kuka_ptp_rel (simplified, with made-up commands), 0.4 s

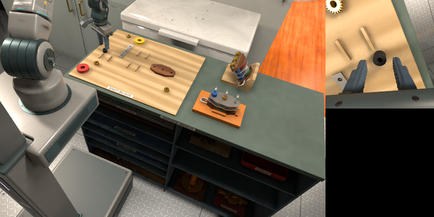R joints -19 47 -11 106 16 28 20, 549 91 853, 0 -1 -100, 38 93 0, 40. Torso joints 586. Base. Camera -315 -535 1585, 62 20 -76, 38 -92 7

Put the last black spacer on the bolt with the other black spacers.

PTP_REL {A1 0.58, A2 2.63, A3 0.82, A4 -0.65, A5 0.47, A6 -2.07, A7 -0.36}
